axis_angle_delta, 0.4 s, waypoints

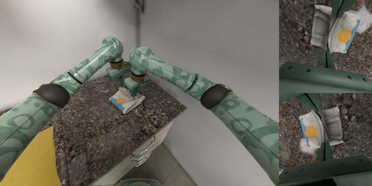R 513 29 495, 8 17 -98, 71 -71 -6, 3. L 595 107 495, 1 -3 -100, -70 71 -3, 2. Base. Head 0 46. Camera 173 0 855, 70 0 -72, 0 -100 0

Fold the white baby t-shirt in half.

right position: 2.0 -2.0 -2.5; rotation: -0.93 -0.36 -0.03 1.9; gripper: 0.1
left position: 2.0 -2.0 -2.5; rotation: -0.69 -0.55 -0.46 1.6; gripper: 0.3
base: 0.0 0.0 0.0
head: -0.1 0.0
